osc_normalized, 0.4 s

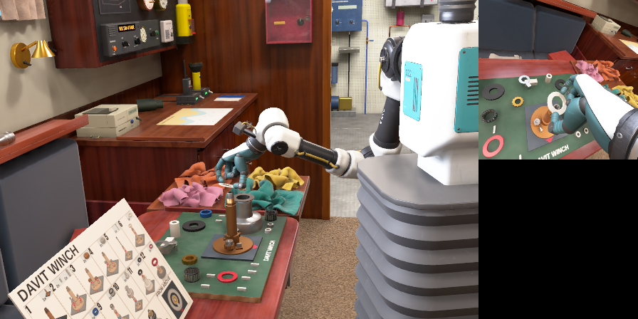R 431 -360 202, 26 18 -95, 61 -80 1, 28, tips 16 18 107, 16 77 108, 6 45 64, -10 42 58, -22 41 52. Base. Camera 478 971 677, -6 -96 -28, -100 7 -4

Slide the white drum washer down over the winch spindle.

[-0.023, -0.007, -0.164, 0.000, 0.000, 0.000, 0.73, 0.000, 0.000, 0.000, 0.000, 0.000, 0.000, 0.000, 0.000, 0.000, 0.000, 0.000, 0.000, 0.000, 0.000, 0.000, 0.000, 0.000, 0.000]
